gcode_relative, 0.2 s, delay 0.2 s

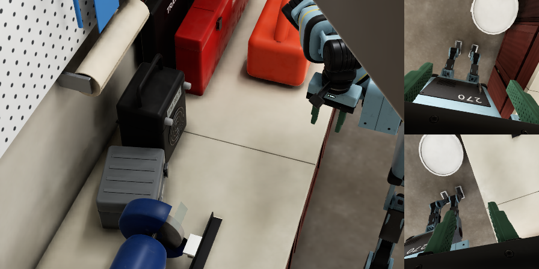R 292 -367 395, 3 -3 -100, -12 -99 3, 48. L 299 -11 369, 0 0 -100, 0 -100 0, 110. Camera 1367 -293 1533, -62 -22 -75, -33 94 -1

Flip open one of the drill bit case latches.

T1 G91 G1 X16.2 Y-36.4 Z-20.8 A-1.4 B-2.0 C-7.0 S42.2
